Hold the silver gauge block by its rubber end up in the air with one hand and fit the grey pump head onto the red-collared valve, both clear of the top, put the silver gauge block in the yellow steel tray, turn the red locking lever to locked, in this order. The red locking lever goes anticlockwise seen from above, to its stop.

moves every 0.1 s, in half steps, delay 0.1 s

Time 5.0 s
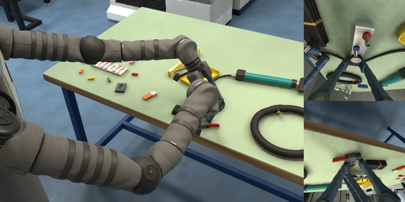C538 R528723503506585552401500512020e478673400 L545723523547584474549500587031e432656529

hold
hold
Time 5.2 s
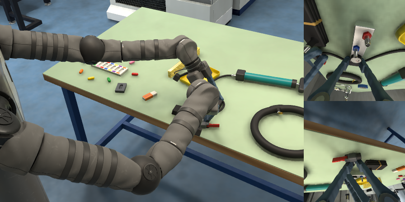C538 R528723503506585552401500512011e478673400 L545723523547584474549500587031e432656529

R503492500 L499494501
R506480500 L494486503500502500500
R513460498 L490472504500504500500
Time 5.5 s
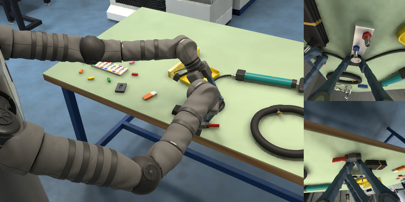C538 R528723503506585552401499512011e478673400 L545723523547584474549500587031e432656529

R517446497 L487464504500506500500
R515446495 L489466503
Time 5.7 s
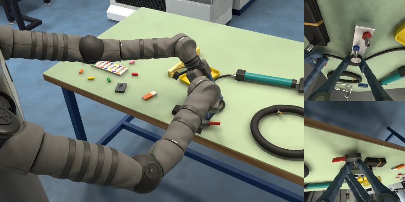C538 R529720503506585552401500512011e479672400 L544720523547584473550500587031e431657531

R513458496 L490474502500504503500
R507474498
